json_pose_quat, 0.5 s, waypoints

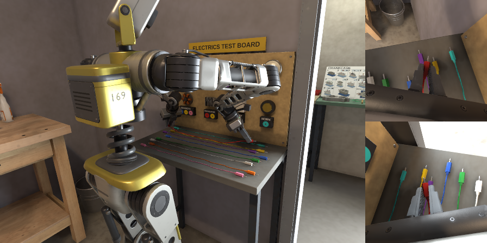R 502 -214 67, 28 -50 -82, -89 -46 -3, 12. L 485 267 66, 26 51 -82, 91 -42 2, 12. Base. Camera -416 -600 461, 73 62 -29, 63 -77 -5
{"right": {"position": [0.502, -0.214, 0.067], "rotation": [0.144, 0.813, -0.499, 0.263], "gripper": 0.012}, "left": {"position": [0.485, 0.267, 0.066], "rotation": [0.153, -0.803, -0.515, -0.258], "gripper": 0.012}, "base": [0.000, 0.000, 0.000]}

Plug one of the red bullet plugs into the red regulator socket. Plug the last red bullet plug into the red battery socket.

{"right": {"position": [0.458, -0.168, 0.102], "rotation": [0.097, 0.896, -0.333, 0.278], "gripper": 0.000}, "left": {"position": [0.427, 0.192, 0.100], "rotation": [0.111, -0.891, -0.350, -0.269], "gripper": 0.000}}
